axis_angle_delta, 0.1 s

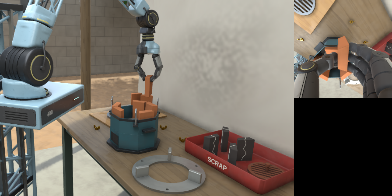R 406 487 305, 8 0 -100, 100 -2 8, 20, tips 0 -23 176, 30 19 178, 0 20 178, -30 21 178. Base. Camera 679 -915 576, -19 95 -26, 98 21 5

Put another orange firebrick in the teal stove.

position: 2.3 -5.8 1.7; rotation: -0.80 0.05 0.59 0.9; gripper: 0.5; thumb: 0.0 2.7 -1.2; index: 0.0 -1.4 -0.6; middle: 0.0 -1.5 -0.6; ring: 0.0 -1.3 -0.5
base: 0.0 0.0 0.0
